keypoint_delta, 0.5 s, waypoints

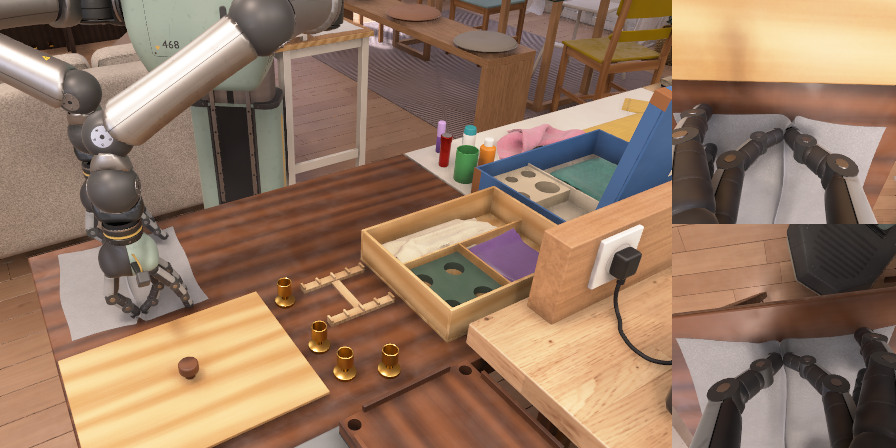R -432 686 980, 1 100 0, 88 0 47, 0, tips 0 -10 145, 23 78 145, 0 6 147, -23 86 142. L -335 686 783, -1 100 -1, -89 -1 -46, 0, tips 0 9 146, 23 -79 145, 0 -7 147, -23 -80 144. Base. Camera 1505, 0 55 84, 100 0 0

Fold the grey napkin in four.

R499484501500499499500499499t500515493i500501500m500479489r500503498 L500483500502501502502500502t500484493i500501500m500522489r500502501 B500500500
